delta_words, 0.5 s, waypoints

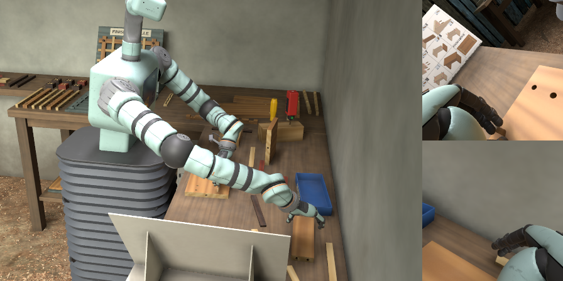R 298 825 1240, 9 91 41, 98 -1 -19, 81, tips 13 -7 104, 18 87 105, 3 87 105. L 39 845 1520, -2 100 -7, 32 7 94, 14, tips 12 -28 103, 17 -55 106, 4 -55 105. Base. Camera 893, 1 41 91, 100 -2 0

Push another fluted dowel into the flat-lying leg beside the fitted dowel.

R right 2 down 5 near 1 tipaway 0t500500500i500500500m500499499 L right 1 down 12 near 1 tipaway 0 open 7t501508503i500500499m500500500 B500500500
